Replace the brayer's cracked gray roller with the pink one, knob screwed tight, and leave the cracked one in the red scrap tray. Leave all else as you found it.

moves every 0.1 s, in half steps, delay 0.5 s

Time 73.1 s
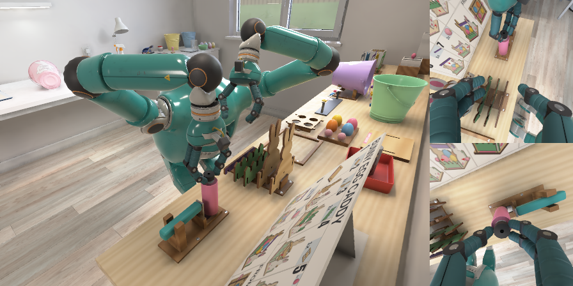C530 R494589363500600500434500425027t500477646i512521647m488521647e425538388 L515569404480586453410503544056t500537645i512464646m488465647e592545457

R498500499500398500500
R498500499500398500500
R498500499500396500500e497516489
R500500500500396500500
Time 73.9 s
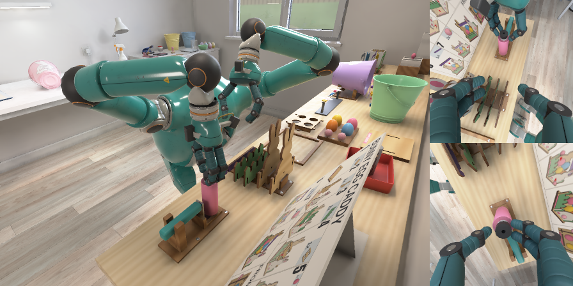C530 R494589363500600500567500426032t500475646i512524647m488524647e424542385 L515569404480586453410503544056t500537645i512464646m488465647e592545457

R499500497498396499500
R501500498500398500500e502512492
R501500498500398500500
R501500498500398500500
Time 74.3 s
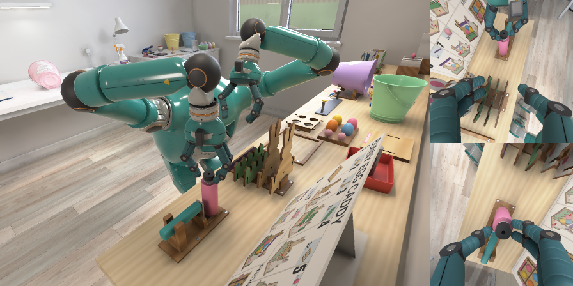C530 R494589362500600500600500494032t500475646i512524647m488524647e424544384 L515569404480586453410503544056t500537645i512464646m488465647e592545457

R500500500500396500500
R502500501499396502500
R502500501497398501500e502512492
R502500501498398499500
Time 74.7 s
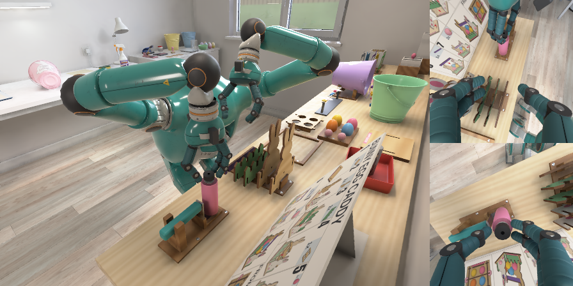C530 R494589362500600500575500566032t500475646i512524647m488524647e424546382 L515569404480586453410503544056t500537645i512464646m488465647e592545457

R501500498500398500500
R500500500500398500500
R502502501500398500500
R502500501500404500500t500505500i500496500m500495500
